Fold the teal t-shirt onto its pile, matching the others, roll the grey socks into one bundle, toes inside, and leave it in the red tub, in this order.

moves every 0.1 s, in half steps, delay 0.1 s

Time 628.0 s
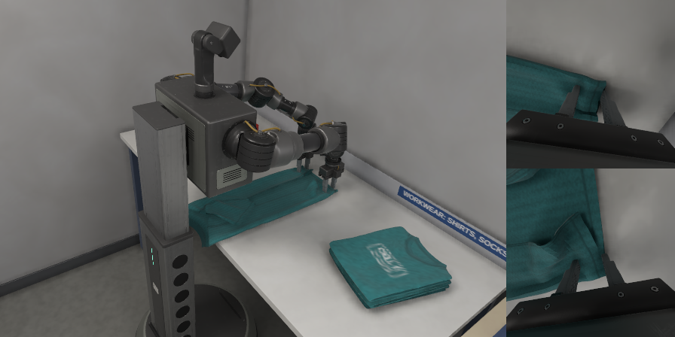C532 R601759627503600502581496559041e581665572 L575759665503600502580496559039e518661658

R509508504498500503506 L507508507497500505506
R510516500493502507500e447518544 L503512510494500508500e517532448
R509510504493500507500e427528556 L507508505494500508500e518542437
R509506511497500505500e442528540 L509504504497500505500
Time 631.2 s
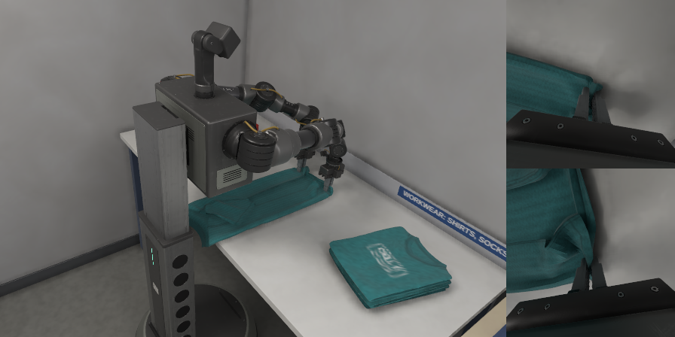C532 R598759625493600495580508559007e576665578 L572759663495600496580506559008e519664654

hold
R500500497501500498500 L498498499503500500500
R498492496502500497500 L498490499504500498500
R496476495503500495500 L497476498503500495500
R495462494505500493500 L493462495506500492500
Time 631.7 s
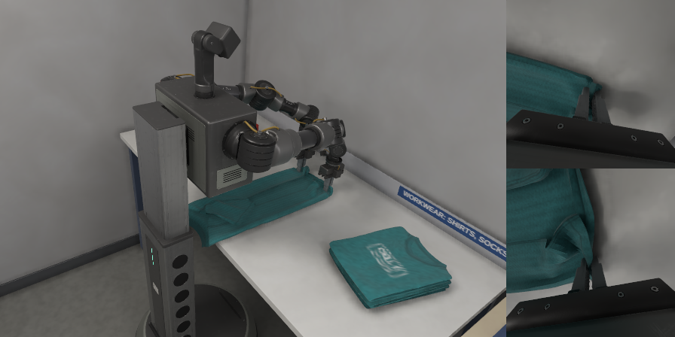C532 R598759624494600496581507559006e578663576 L572758662496600497581505559007e519663656

R490448493507500490490 L490448493507500490500
R487442491508500489500 L487442491508500489500
R485442490508500489500 L485442490508500489500
R485446487507500490500 L484444489508500489500
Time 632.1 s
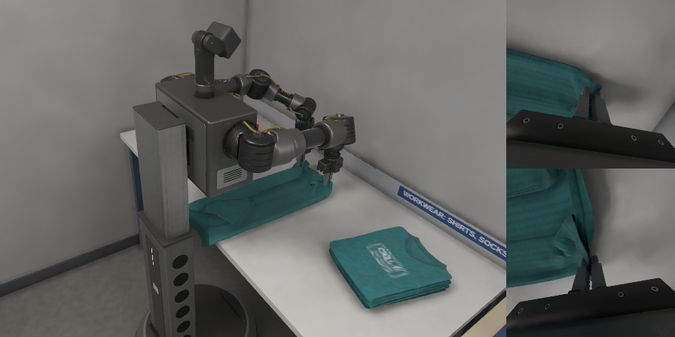C532 R596749623501600501581498559005e587655567 L570749661503600502580496559007e513654668

R485448487507500490500 L482448487507500490500
R481448485507500490500 L479448485507500490500
R477450484509500491500 L477450484507500490500
R475450483507500490500e513452475 L475450480507500490500
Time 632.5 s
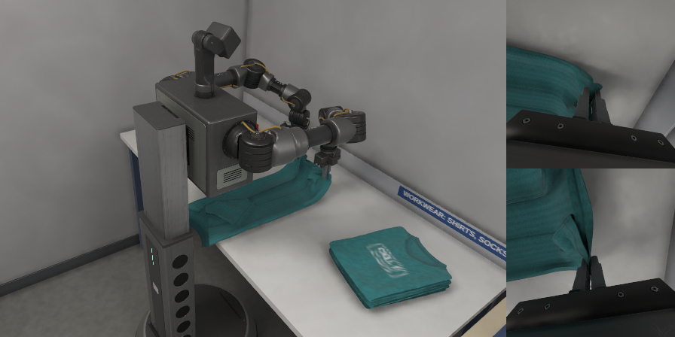C532 R593738621509599506580489559005e593647560 L566737659511599508580486559007e507646675

R474450482506500492500e505446486 L472450481506500492500
R472452481506500492500e503450485 L472452481506500492500e484454513
R474458482506500492500e503462485 L474458482506500492500e490448503
R477466481505500493500e500462490 L474466482506500495500e493458500
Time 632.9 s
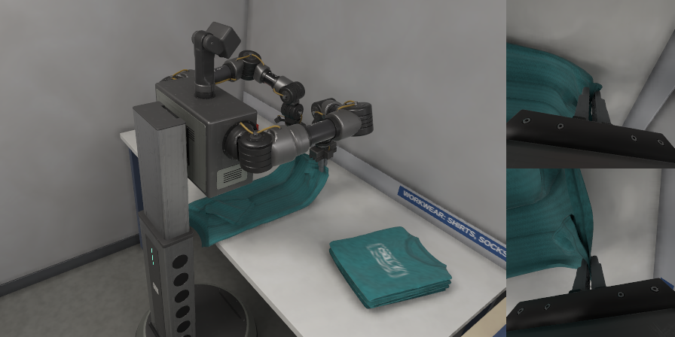C532 R587727617515598512579481558005e595637556 L561727655518598513578478558007e503638679

R483474486503500495500e497462493 L481474485
R490486490e494474501 L489486492501500498500
Re496486502 L494494498
R499498502
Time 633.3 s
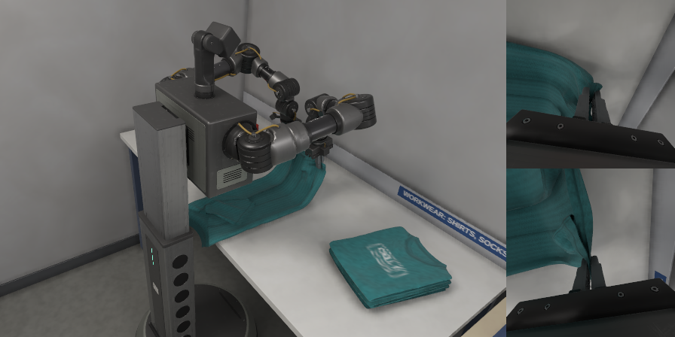C532 R583722614519597514578476557005e594631554 L557721651521596516578474557007e502632679

hold
R501500498501500498500
hold
hold
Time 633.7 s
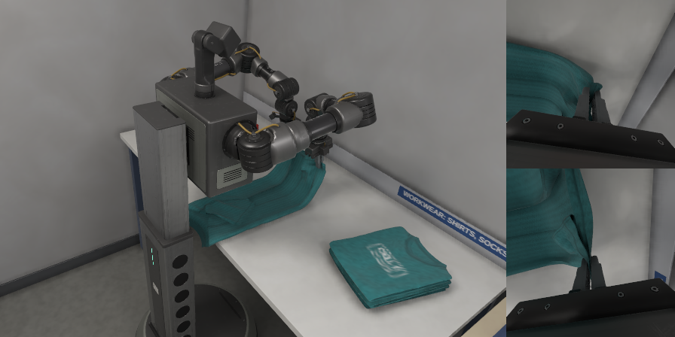C532 R583722614519597514578476557005e594630554 L557721652521596515578474557007e502631680

hold
B498500500
B491500500
R498498499 B482500500
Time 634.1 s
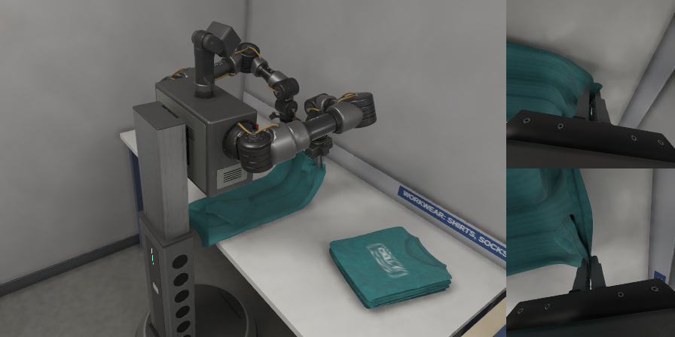C532 R583722614519597514578476557005e594630554 L556721652521596515578474557007e501631679

B472500500
B463500500
L495496497 B455500500
B448500500
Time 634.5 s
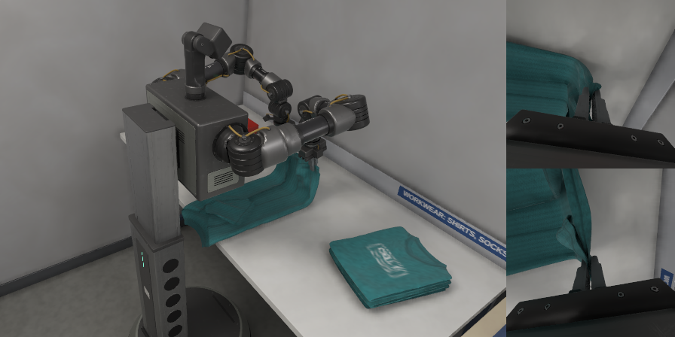C532 R574722607519597514578476558005e585630547 L548721645521597515578474557007e492631673

B442500500
B437500500
B434500500
B432500500
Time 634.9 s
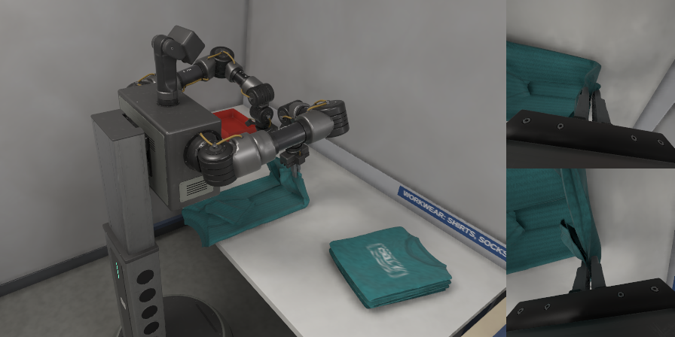C532 R554722592519597514578476558005e565630533 L528722630521596515578474557007e472631658

B430500500
B432500500
B436500500
B439500500
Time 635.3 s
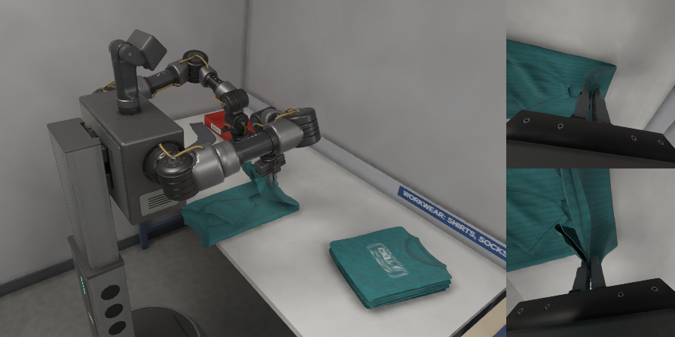C532 R530722574520597514578476557005e541630515 L503721612522596516578473557007e449631640

B443500500
B449500500
B457500500
B465500500
